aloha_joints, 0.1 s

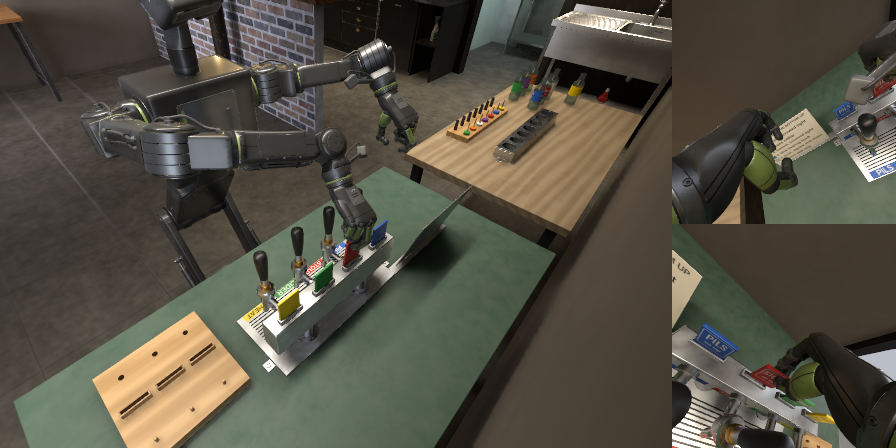R joints 105 0 -106 75 -111 77 -105, 575 49 1034, 3 -18 -98, 100 1 3, 1, tips 15 37 124, 23 53 126, 6 53 126, -10 43 56, -22 42 51. L joints 97 64 -72 112 75 -87 48, 486 287 1139, 0 -1 -100, -100 -3 0, 17, tips 17 -24 106, 17 -70 108, 6 -43 74, -10 -40 66, -21 -40 59. Torso joints 439. Base. Camera 903 -372 1590, -49 54 -69, 72 70 3
[1.701, 1.121, -1.251, 1.959, 1.305, -1.523, 0.839, 0.18, 0.017, -0.024, 0.106, 0.017, -0.070, 0.108, 0.006, -0.043, 0.074, -0.010, -0.040, 0.066, -0.021, -0.040, 0.059, 1.840, 0.000, -1.853, 1.302, -1.944, 1.348, -1.827, 0.01, 0.015, 0.037, 0.124, 0.023, 0.053, 0.126, 0.006, 0.053, 0.126, -0.010, 0.043, 0.056, -0.022, 0.042, 0.051, 0.439, 0.000, 0.000, 0.000]

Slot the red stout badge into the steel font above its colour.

[1.701, 1.121, -1.252, 1.959, 1.305, -1.523, 0.839, 0.18, 0.017, -0.023, 0.106, 0.017, -0.070, 0.107, 0.006, -0.043, 0.074, -0.010, -0.040, 0.066, -0.021, -0.040, 0.059, 1.832, -0.003, -1.857, 1.296, -1.950, 1.342, -1.824, 0.00, 0.018, 0.052, 0.119, 0.022, 0.044, 0.123, 0.005, 0.046, 0.122, -0.011, 0.043, 0.056, -0.022, 0.042, 0.051, 0.439, 0.000, 0.000, 0.000]
